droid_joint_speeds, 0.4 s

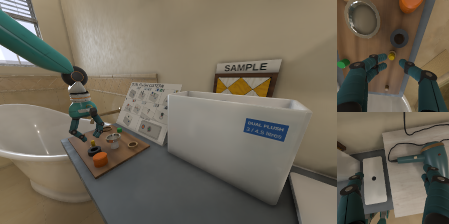R joints 118 89 -91 132 -100 71 -17, 457 -247 1115, 58 -1 -81, -2 -100 0, 126, tips 0 -75 146, 12 74 147, -12 74 147. L joints 84 118 -119 106 102 -46 8, 233 591 846, 2 0 -100, -98 -21 -2, 26, tips 0 22 145, 12 -21 147, -12 -21 147. Torso joints 479. Base. Head 46 17. Camera 173 67 1078, 67 68 -30, 72 -70 0

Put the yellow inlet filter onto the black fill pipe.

[0.00, 0.01, 0.00, 0.01, 0.00, 0.00, 0.00, 0.00, 0.000, 0.000, 0.000, 0.000, 0.000, 0.000, 0.000, 0.000, 0.000, -0.11, -0.17, -0.11, -0.07, 0.02, 0.24, 0.03, 0.81, 0.000, -0.003, 0.001, 0.000, 0.004, -0.001, 0.000, 0.004, -0.001, 0.000, 0.000, 0.000, 0.000, 0.00, 0.00]
